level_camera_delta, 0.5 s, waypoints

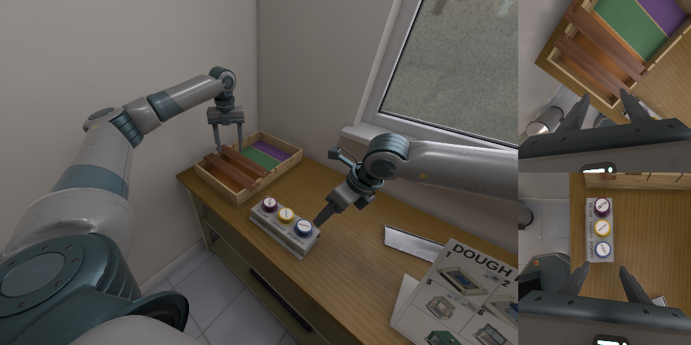R 198 465 368, -17 96 22, 80 0 60, 72. L -117 433 678, 0 100 0, 100 0 8, 72. Base. Camera 651, 0 64 77, 100 0 0

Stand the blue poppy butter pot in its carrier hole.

R506493495499500500500 L500500500 B500500500
